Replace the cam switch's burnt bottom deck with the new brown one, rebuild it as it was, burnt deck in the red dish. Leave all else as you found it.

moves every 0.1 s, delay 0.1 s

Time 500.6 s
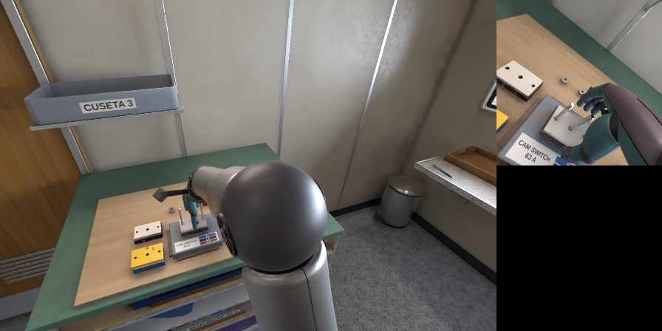C533 R454637385492600497460499591070t515504625i521589625m504590625r487590621l472592608e503543291

R501524499
R502522499
R501513499
hold
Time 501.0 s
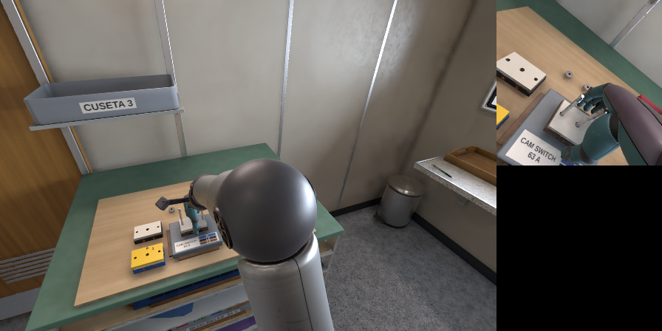C533 R454645385492600497460499592070t515504625i521589625m504590625r487590621l472592608e502544295

hold
hold
Rt500504500i500494500m500494500r500494500l500494501
Rt500510500i500488500m500488500r500488500l500487501
Rt500511500i500488500m500488500r500488500l500488500
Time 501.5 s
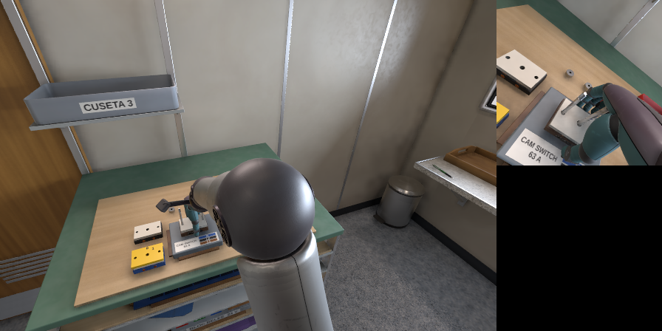C533 R454645385492600497460499592065t515506625i521586625m504587625r487587621l472588609e502544295

Rt500510500i500495500m500493500r500495500l500495500
Rt500499500i500499500m500500499r500495500l500497500
Rt500504500i500498500m500499500
Rt500510499i500495499m500498499r500499500
Rt501514498i500493499m500496499r500499500
hold
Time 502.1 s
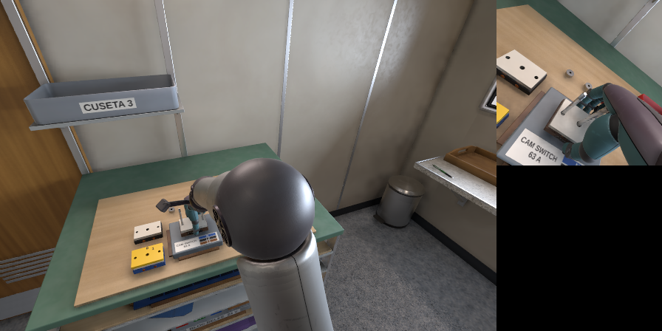C533 R454645385492600497460499591054t515510625i521580625m504579625r487578622l472577609e502544295

Rt500514499i500492500m500495500l500498500
hold
hold
R501491500
R501482499e499497490
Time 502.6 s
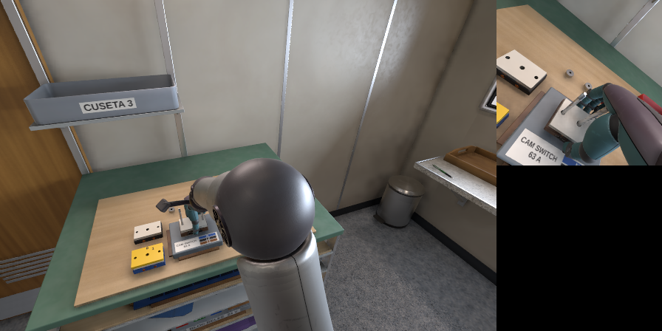C533 R454645385492600497460499592054t516511625i521580626m504579626r487578622l472575609e502544295

R501468500
R502459499
R502453500
R502453499
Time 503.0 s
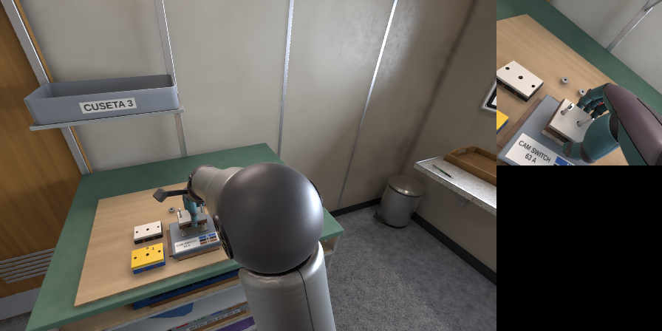C533 R454635385492600497460499591054t515511625i521580626m504579626r487578622l472575610e503543291

R501455500
R501461499
R501474499
hold
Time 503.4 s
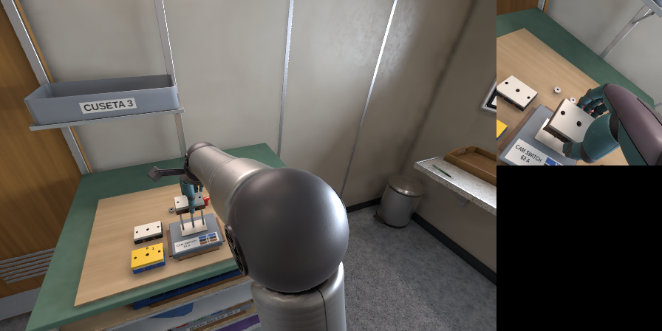C533 R454621385492600497460499592054t515511625i521580626m504579626r487578622l472575609e506541286

hold
hold
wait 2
R509498511
R517498523
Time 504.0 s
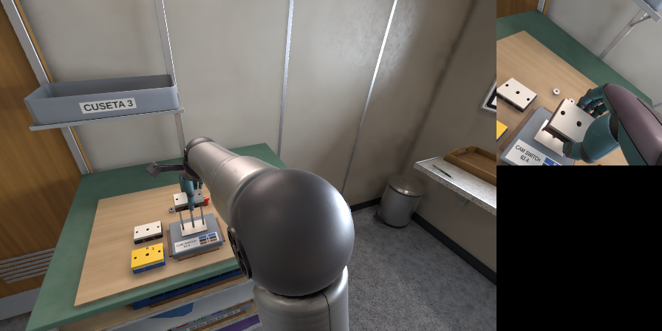C533 R454619385492600497460499592054t515511625i521580626m504579626r487578622l472575609e506540285

R527498537
R533498545
R537498550501500501500
R538497552
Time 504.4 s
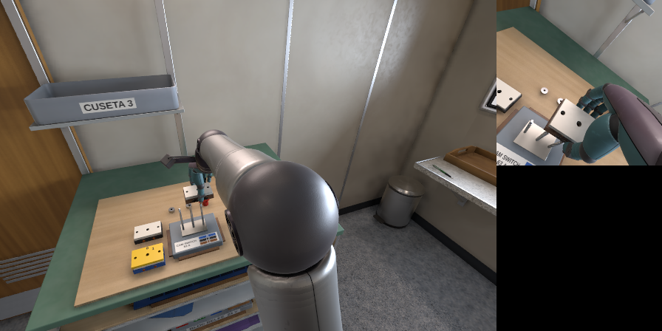C533 R461619395492600497460500592054t515511625i521580626m504579626r487578622l472575610e505542292

R539497553
R538498553
R538502553501500501500
R538508553
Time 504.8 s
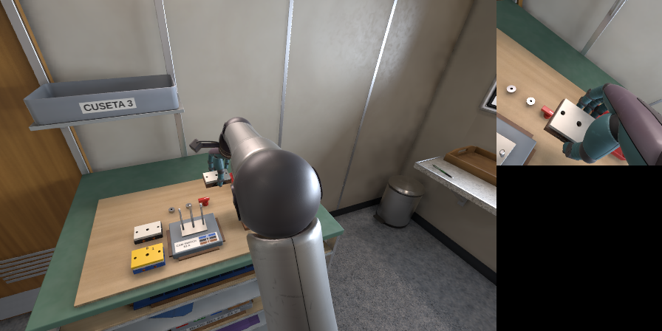C533 R473618413491600498460499591054t515511625i521580626m504579626r487578622l472575610e506547305

R537516551
R535524549
R533530546
R532533544e510538545
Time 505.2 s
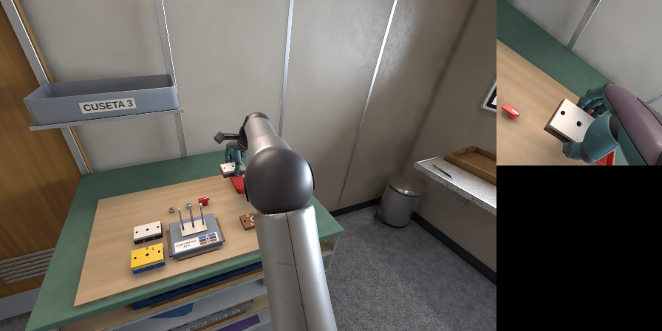C533 R486623431490600498459498591054t515511625i521580626m504579626r487578622l472575610e509556321

R531533542
R528531538
R523525532
R518519524
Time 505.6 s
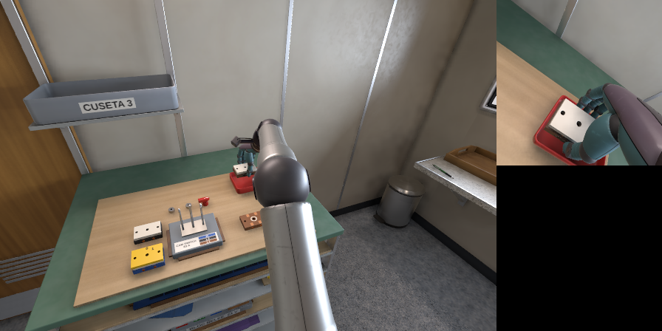C533 R496634445490600498459498591054t515511625i521580626m504579626r487578622l472575610e513569335

R510511514
hold
hold
hold
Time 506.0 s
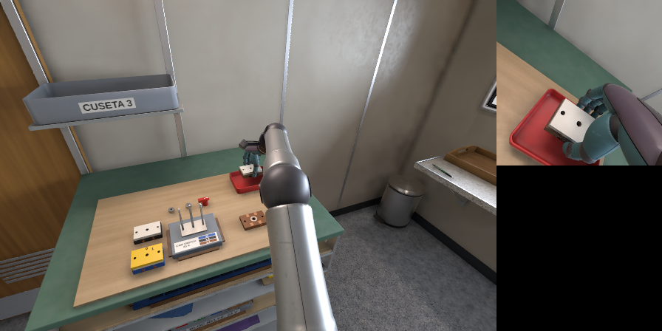C533 R501639452490600498459498591054t515511625i521580626m504579626r487578622l472575610e516576341

R501499499
hold
R502506497
R503518495
R504528494
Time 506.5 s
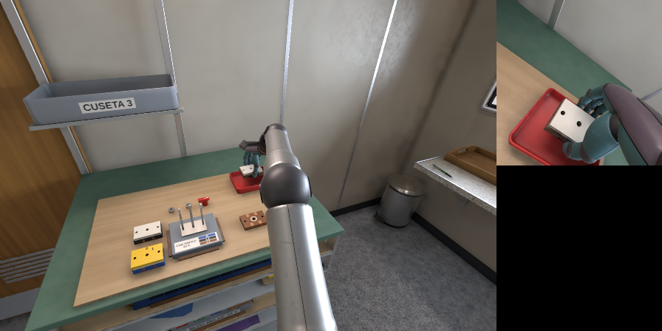C533 R501641452490600498460498591054t515511625i521580626m504579626r487578622l472575610e516576341

R503531495
R502525497
R500514498
hold
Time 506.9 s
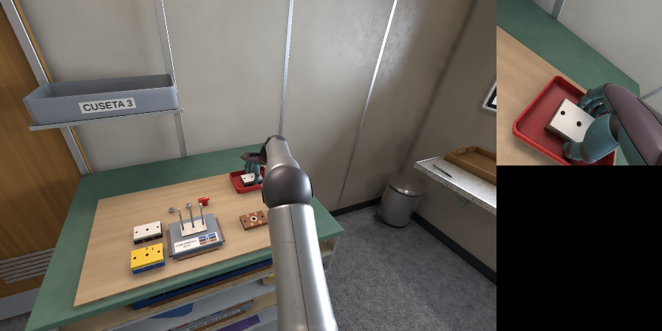C533 R502650451490600498460498591054t515511625i521580626m504579626r487578622l472575610e517577342

hold
Rt499514499m501495499r501498500
hold
hold
R499500499
